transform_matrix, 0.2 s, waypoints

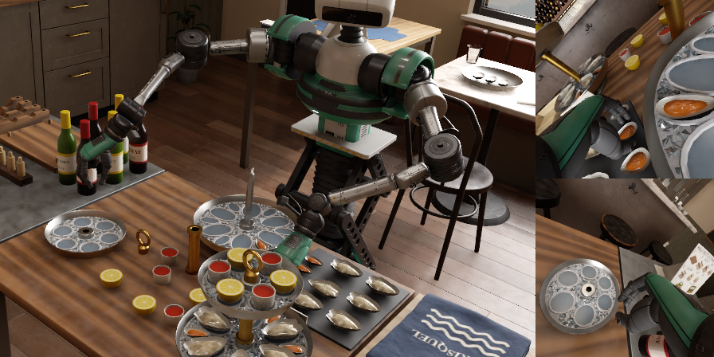R 658 -370 137, -1 0 -100, 87 -50 -1, 16, tips 15 31 124, 24 62 125, 7 62 125, -10 40 66, -21 39 60. L 535 185 24, 6 0 -100, -100 3 -6, 34, tips 14 -22 124, 24 -71 125, 7 -71 126, -10 -41 66, -21 -39 59. Base. Camera 1738 945 1061, -73 -50 -46, -60 79 9
right matrix: 0.495 0.869 -0.012 0.658 0.869 -0.495 0.001 -0.370 -0.005 -0.011 -1.000 0.137; gripper: 0.016; thumb: 0.015 0.031 0.124; index: 0.024 0.062 0.125; middle: 0.007 0.062 0.125; ring: -0.010 0.040 0.066; little: -0.021 0.039 0.060
left matrix: -0.031 -0.998 0.055 0.535 -1.000 0.031 -0.002 0.185 0.000 -0.055 -0.998 0.024; gripper: 0.034; thumb: 0.014 -0.022 0.124; index: 0.024 -0.071 0.125; middle: 0.007 -0.071 0.126; ring: -0.010 -0.041 0.066; little: -0.021 -0.039 0.059
base: 0.000 0.000 0.000

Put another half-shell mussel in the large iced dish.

right matrix: 0.495 0.869 -0.012 0.659 0.869 -0.495 0.001 -0.370 -0.005 -0.011 -1.000 0.137; little: -0.021 0.039 0.059
left matrix: -0.031 -0.998 0.056 0.535 -1.000 0.031 -0.002 0.185 0.000 -0.056 -0.998 0.023; gripper: 0.033; thumb: 0.015 -0.022 0.124; index: 0.024 -0.070 0.125; middle: 0.007 -0.071 0.125
